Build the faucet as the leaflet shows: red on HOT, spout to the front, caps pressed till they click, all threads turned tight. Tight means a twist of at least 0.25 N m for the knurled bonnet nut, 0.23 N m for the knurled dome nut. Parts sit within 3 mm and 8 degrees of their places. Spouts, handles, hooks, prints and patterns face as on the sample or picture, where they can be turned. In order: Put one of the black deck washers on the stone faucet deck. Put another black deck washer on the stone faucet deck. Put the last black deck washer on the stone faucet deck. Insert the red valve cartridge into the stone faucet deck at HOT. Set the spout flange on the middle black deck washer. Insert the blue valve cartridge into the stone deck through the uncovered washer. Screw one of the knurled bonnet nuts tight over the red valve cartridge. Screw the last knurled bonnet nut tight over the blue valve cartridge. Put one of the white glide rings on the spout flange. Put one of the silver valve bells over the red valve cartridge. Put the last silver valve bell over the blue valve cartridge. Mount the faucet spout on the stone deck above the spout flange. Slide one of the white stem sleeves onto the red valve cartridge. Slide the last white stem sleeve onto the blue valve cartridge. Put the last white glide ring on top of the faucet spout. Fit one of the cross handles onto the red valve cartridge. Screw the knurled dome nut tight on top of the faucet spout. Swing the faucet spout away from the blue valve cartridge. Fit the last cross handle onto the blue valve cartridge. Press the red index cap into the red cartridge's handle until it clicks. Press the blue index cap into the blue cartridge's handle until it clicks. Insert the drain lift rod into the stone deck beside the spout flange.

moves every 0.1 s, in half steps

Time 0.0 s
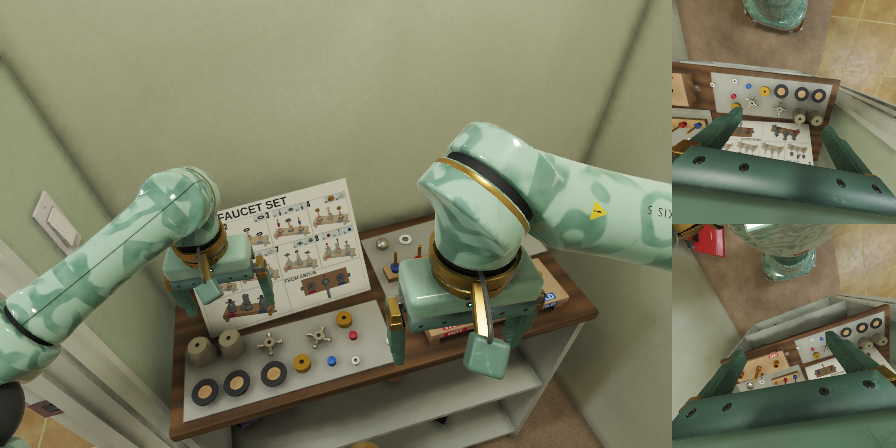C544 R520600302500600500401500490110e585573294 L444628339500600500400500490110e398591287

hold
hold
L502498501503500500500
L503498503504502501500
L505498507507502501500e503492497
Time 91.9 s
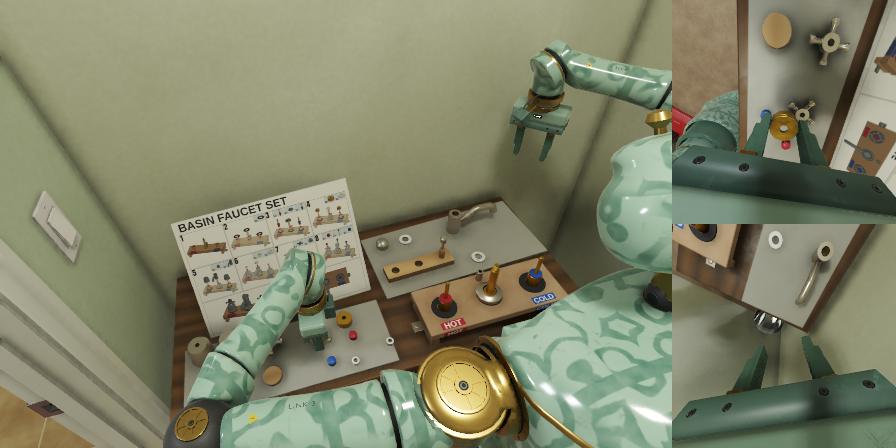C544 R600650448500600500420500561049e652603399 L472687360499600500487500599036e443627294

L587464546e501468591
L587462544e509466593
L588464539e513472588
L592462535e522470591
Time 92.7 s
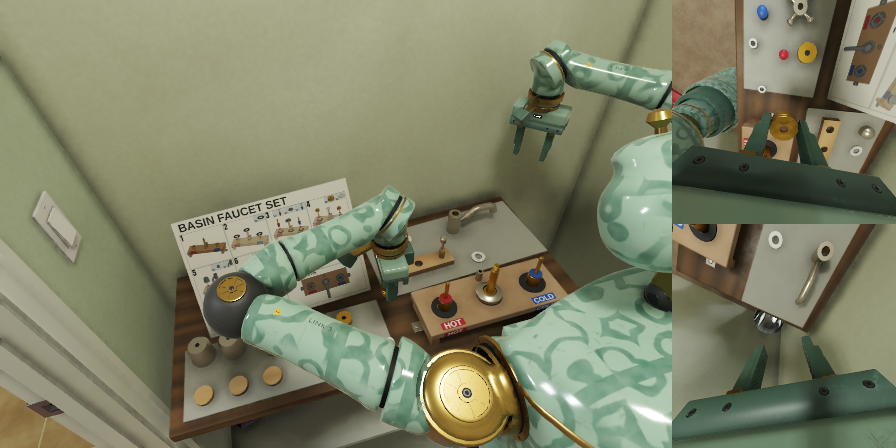C544 R600650448500600500420500561049e652603399 L508673374499600500487500599036e452614333

L598464503
L598466500
L592466498
L586468495
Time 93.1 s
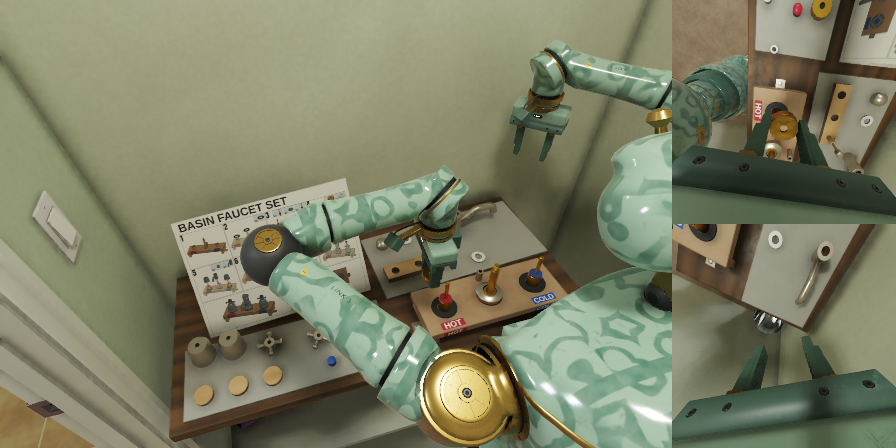C544 R600650448500600500420500561049e652603399 L529665375499600500487500599036e464609350

L565476495
L541486496
L518496497
L506504500
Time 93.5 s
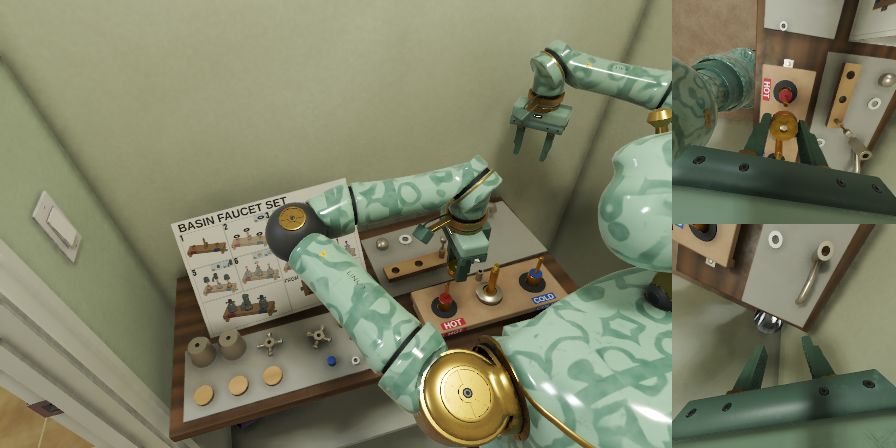C544 R600650448500600500420500561049e652603399 L541661374499600500487500599036e472607356

L501510498
L501514498501500498500
L498512499
L498508499
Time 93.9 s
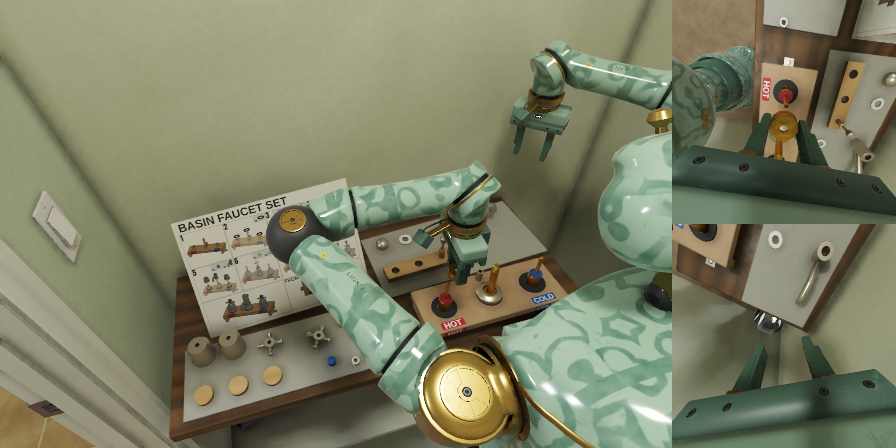C544 R600650448500600500420500561049e652603399 L542664374500600500487500599036e471609357

L500504500
hold
hold
hold
hold
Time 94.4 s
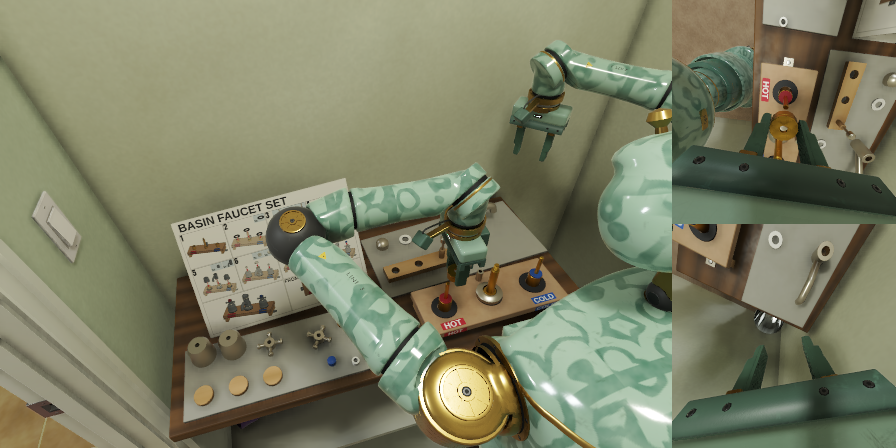C544 R600650448500600500420500561049e652603399 L542665374500600500487500599036e471609357

L494502498500490500500
L490506496500480500500
L485508495500474500500
L483510496500470500500
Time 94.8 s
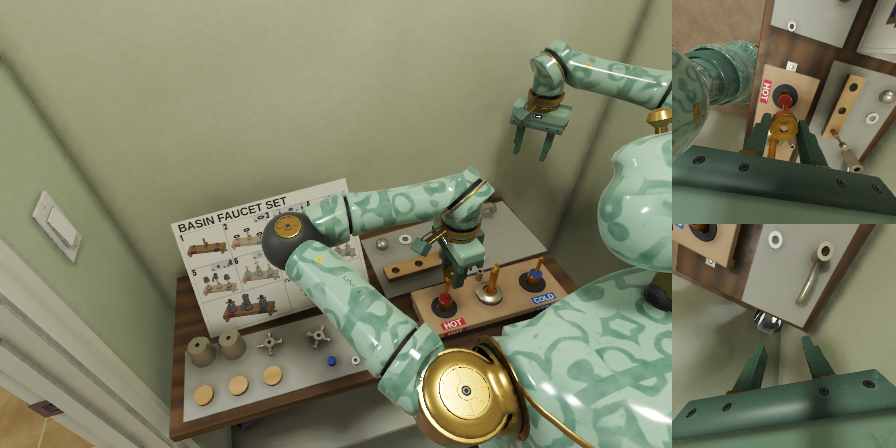C544 R600650448500600500420500561049e652603399 L540666374500600500474500597036e469611356

L485518495500474500500
L490526496499484502500
L497522497499492502500
L501514498
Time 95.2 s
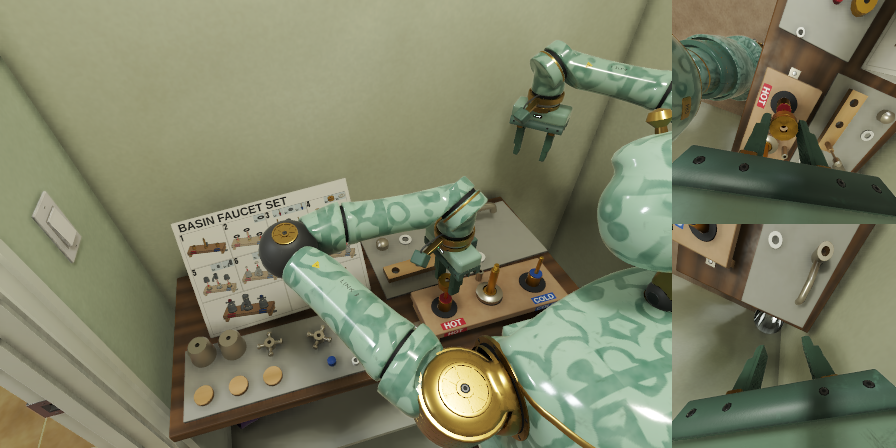C544 R600650448500600500420500561049e652603399 L537670374500600499461500592036e468614355

L504510501
L504510501
L503508500
L500508497
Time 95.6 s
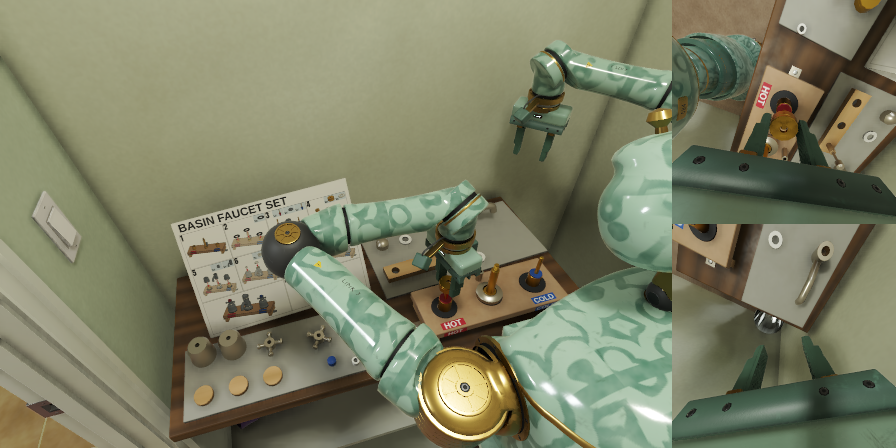C544 R600650448500600500420500561049e652603399 L538673374500600499461500592036e468615356

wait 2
L500498500
hold
L500500500
L501508498
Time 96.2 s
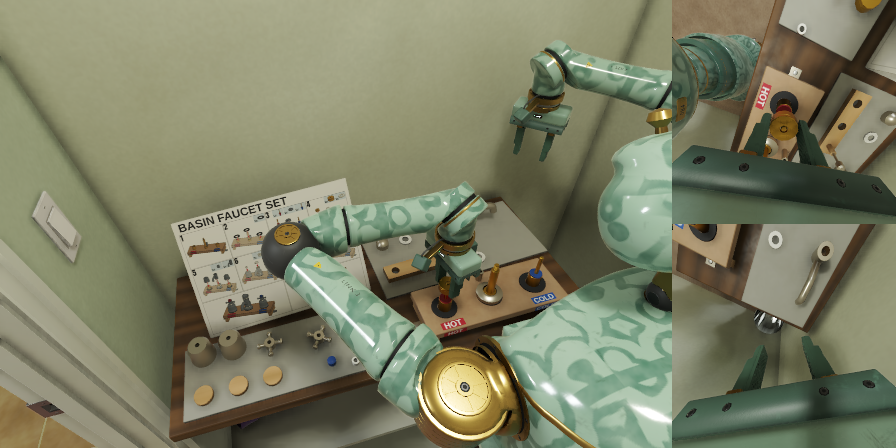C544 R600650448500600500420500561049e652603399 L538674374500600499461500592036e468616356

L501518498
L500528497
L500536497
L498536499e499514502
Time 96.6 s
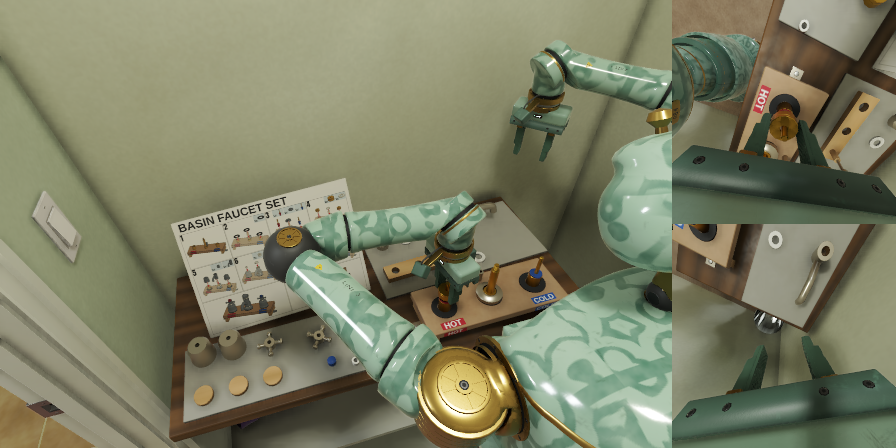C544 R600650448500600500420500561049e652603399 L538679374500600499461501592036e468620356

L500528500
L501518498
L501510498
L500506497
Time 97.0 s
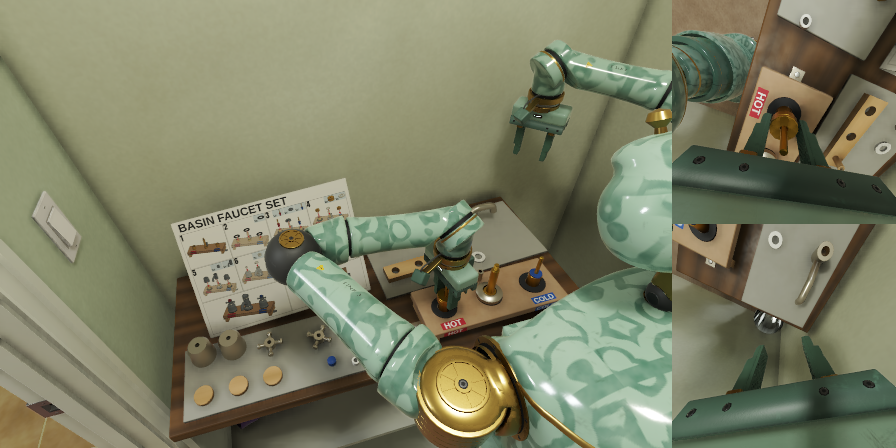C544 R600650448500600500420500561049e652603399 L538684374500600499461500592036e468621356

hold
hold
hold
L501506498501546498500
L501506498501592498500
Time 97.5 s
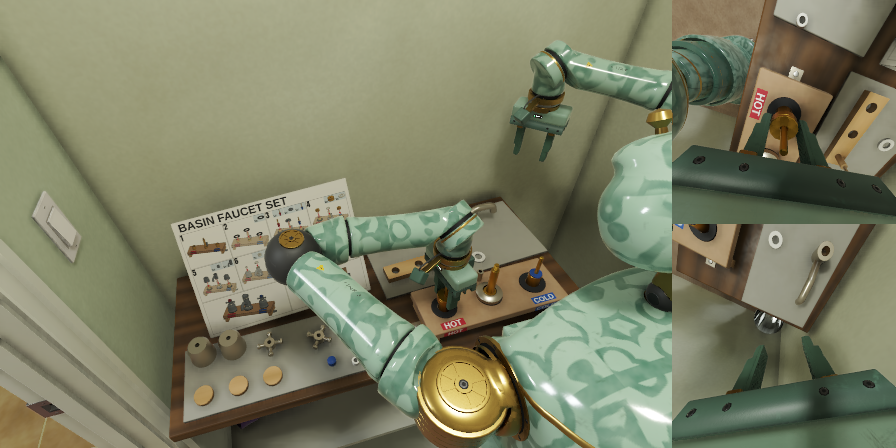C544 R600650448500600500420500561049e652603399 L538684374500600499465500594036e468620356

L501506498500610500500
L501506498500612500500
L501506498500612500500
L501506498500612500500e507472501
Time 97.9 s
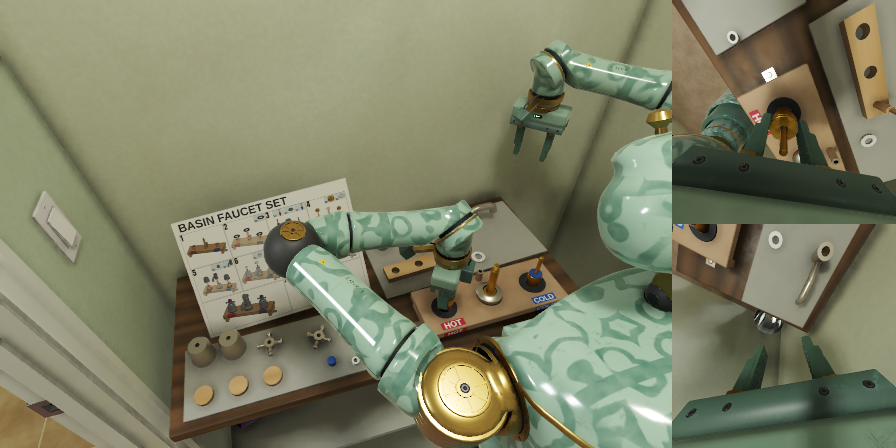C544 R600650448500600500420500561049e652603399 L538684374500600500552500585036e469616356

L501506498500612500500
L501506498500612500500
L501506498500612500500
L501506498500612500500
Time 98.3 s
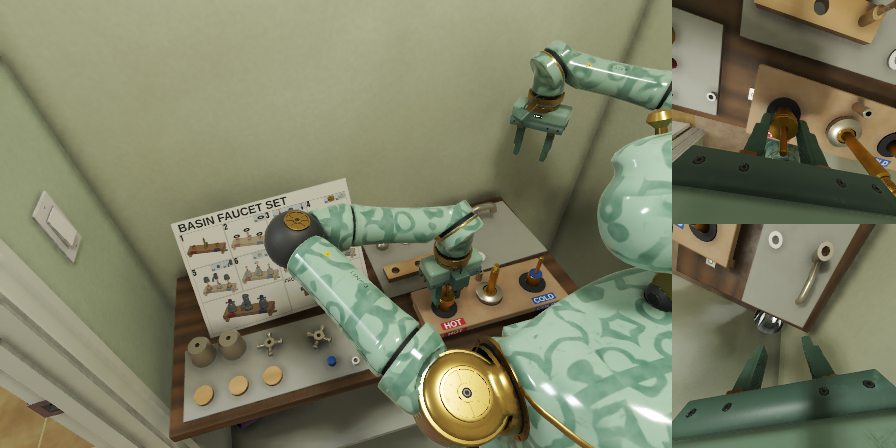C544 R600650448500600500420500561049e652603399 L538684374500600500598500519036e471610356

L501506498500612500500
L501506498500612500500
L503506497500610500500
L503506497500610500500e509480502
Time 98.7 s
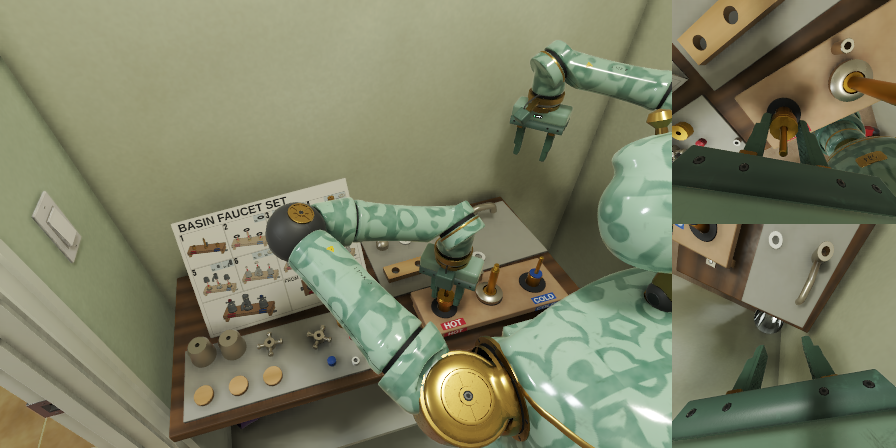C544 R600650448500600500420500561049e652603399 L538684374500600500587500450036e472606356

L503506497500612500500
L501506498500612500500
L500506497500612500500
L500506497500612500500
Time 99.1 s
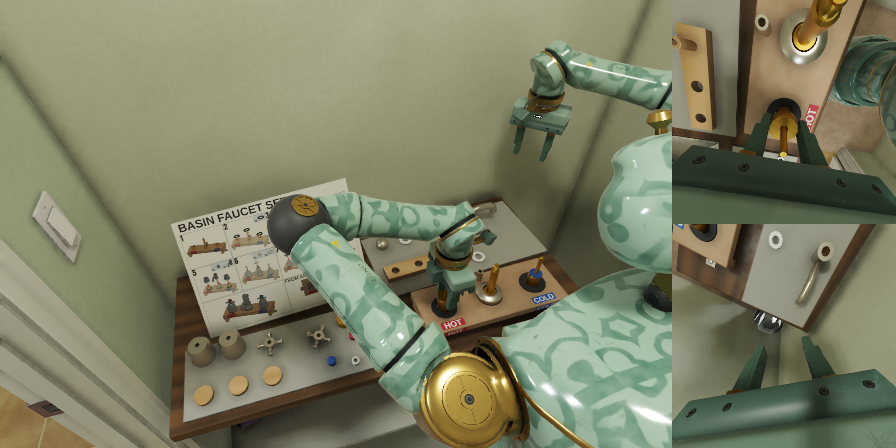C544 R600650448500600500420500561049e652603399 L538684374500600500512500401036e473602356

L500506497500612500500
L500506497500612500500
L500506497500612500500e511480499
L500506497500612500500
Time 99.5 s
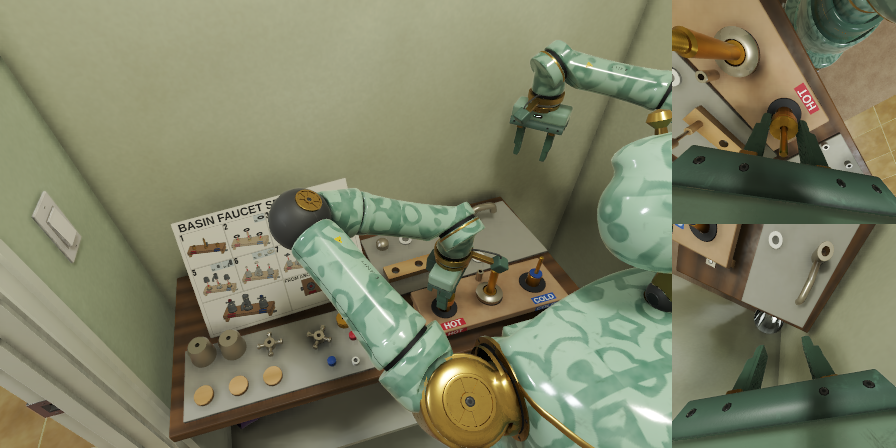C544 R600650448500600500420500561049e652603399 L538684374500600500435500424036e475599356

L500506497500612500500
L501506498500612500500
L500506500500612500500
L500506500500612500500
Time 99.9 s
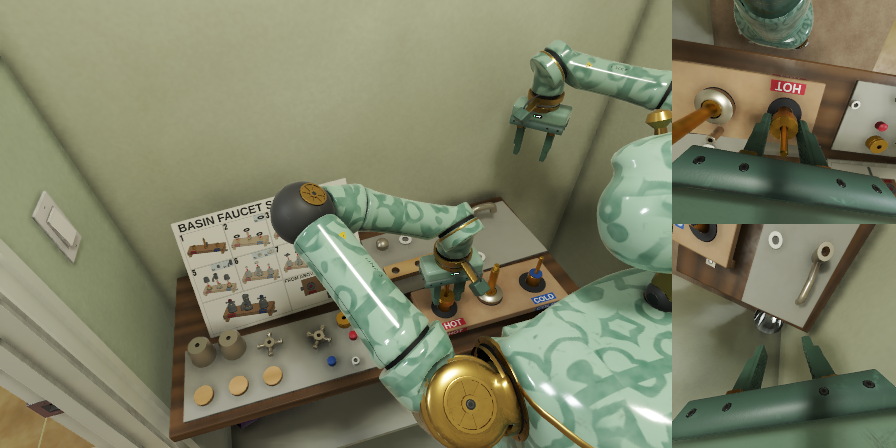C544 R600650448500600500420500561049e652603399 L538684373500600500401500486036e476596355

L500506500502612501500
L500506500502604501500
L500504500500566500500
L501504498500526500500
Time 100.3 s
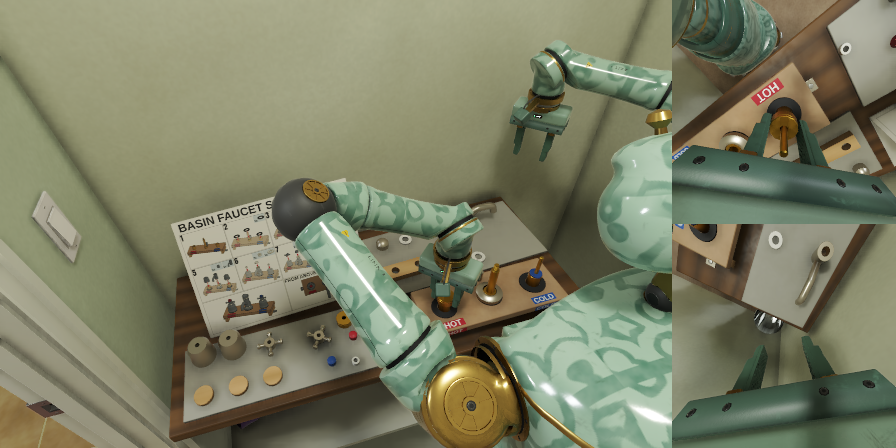C544 R600650448500600500420500561049e652603399 L538684373500600500420500560036e477594355

hold
hold
L501506498500500500511
hold
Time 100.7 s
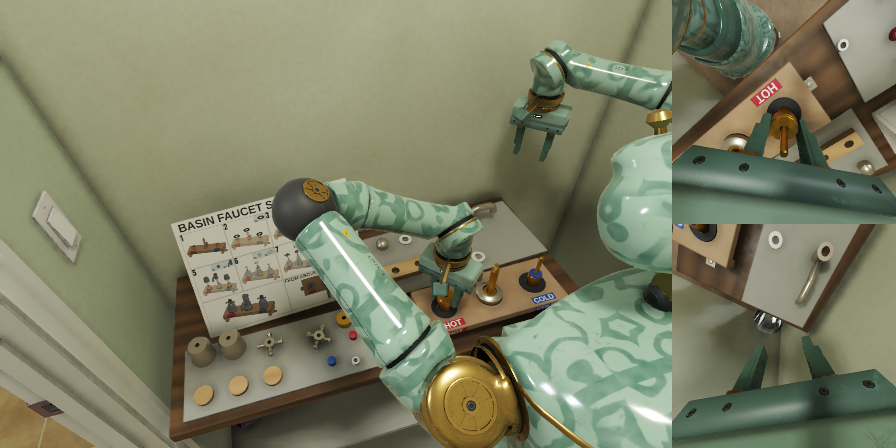C544 R600650448500600500420500561049e652603399 L538684373500600500422500562041e477594355

hold
L500498500
L500498500500492500500
L500498500500454500500
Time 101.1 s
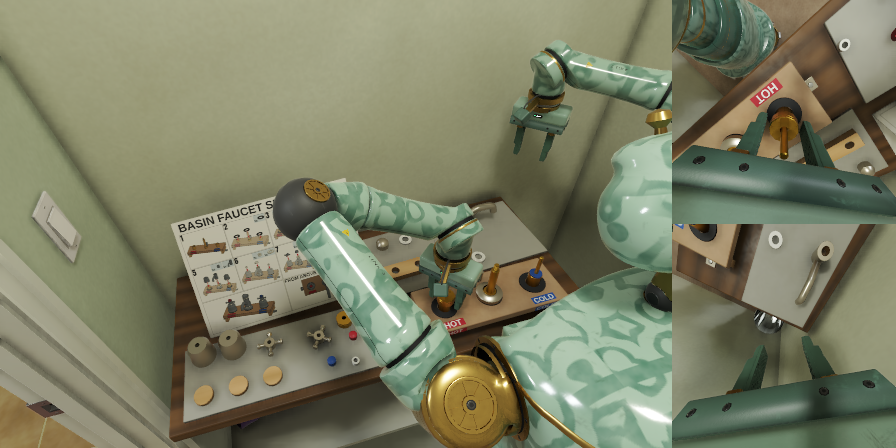C544 R600649448500600500420500561049e652603399 L538685374500600500420501561047e477595355

L501498498500414500500
L501498498500396500500
L498500499500392500500e497506500
L498500499500392500500
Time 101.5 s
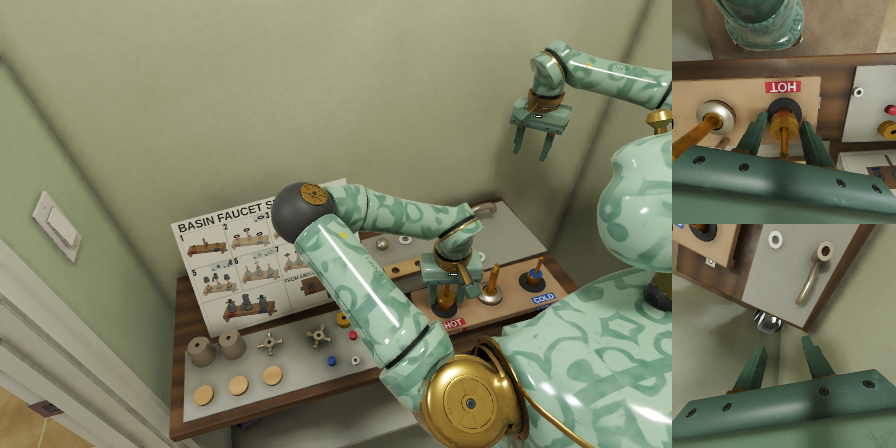C544 R600650448500600500420500561049e652603399 L538685374500600500400500504047e476597355

L501498498500392500500
L501498498500392500500
L500500500500390500500
L500500500500390500500
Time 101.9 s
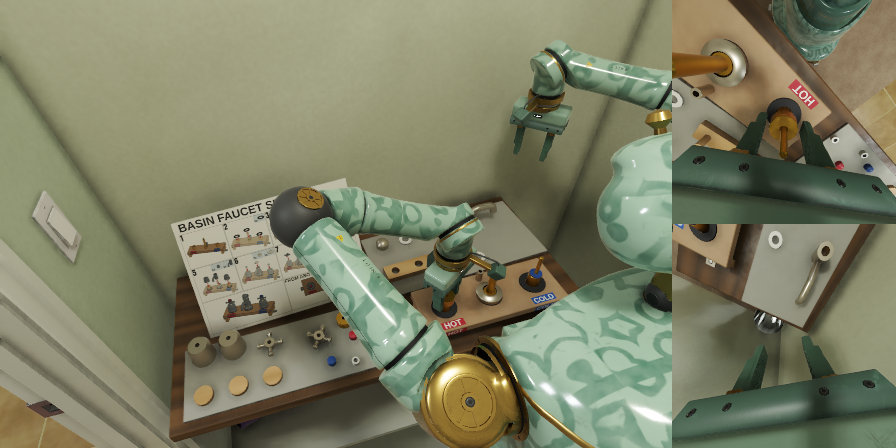C544 R600650448500600500420500561049e652603399 L538684374500600500436500423047e475599356

L500498497500392500500
L501498498501392498500
L501500498500392500500e496510502
L500500500500392500500
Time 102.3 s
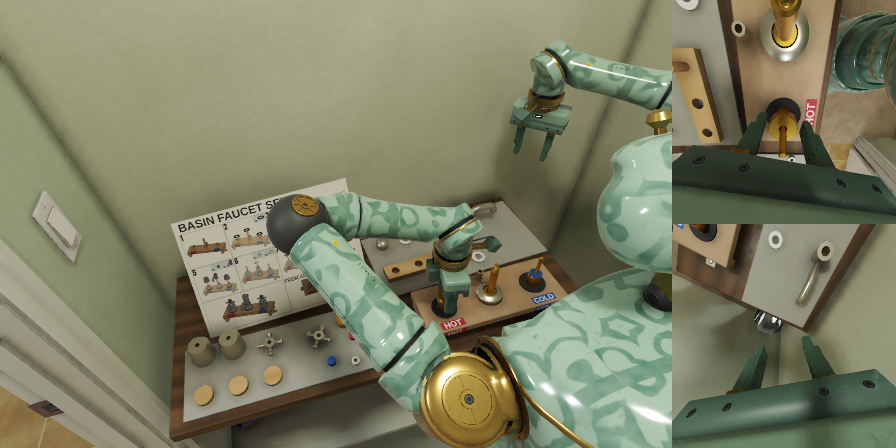C544 R600650448500600500420500561049e652603399 L538684374500600500512500401047e473602356

L500498500500392500500
L500500497500390500500
L498498499500390500500
L500498500500392500500
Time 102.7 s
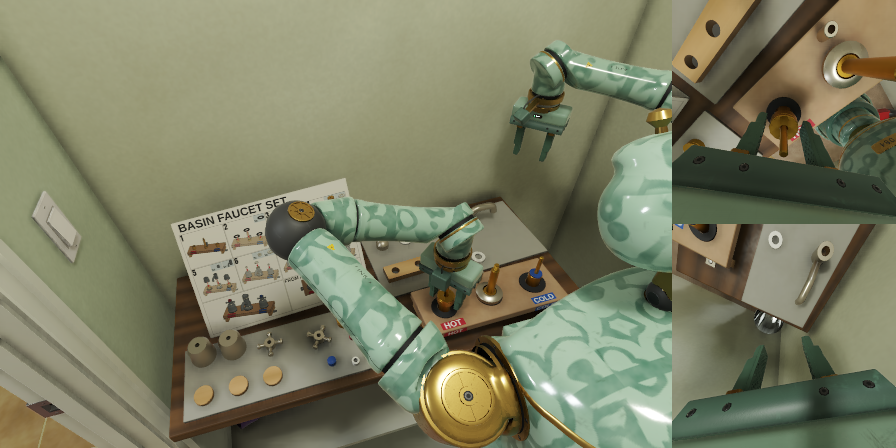C544 R600650448500600500420500561049e652603399 L538684374500600500581500441047e471606356

L501498498502392501500
L501500498500392500500e499510502
L501500498500392500500
L500500500500392500500
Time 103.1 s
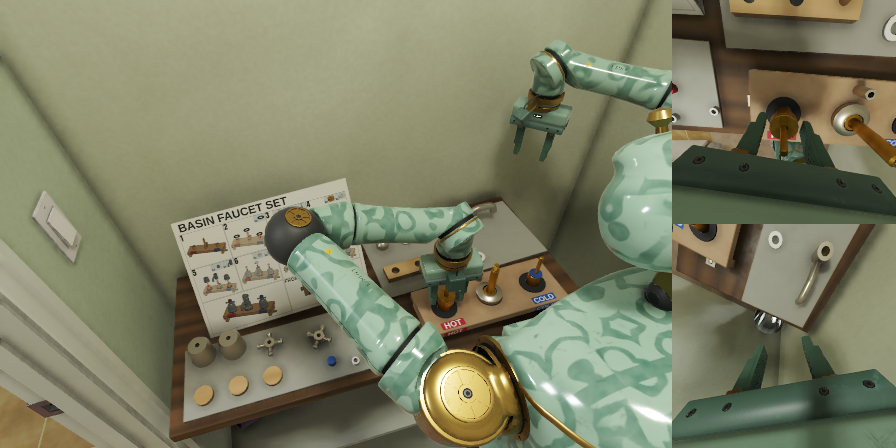C544 R600650448500600500420500561049e652603399 L538684374500600500598500518047e471609356

L498498499500390500500
L498498499500390500500
L501500498500392500500
L501500498500392500500
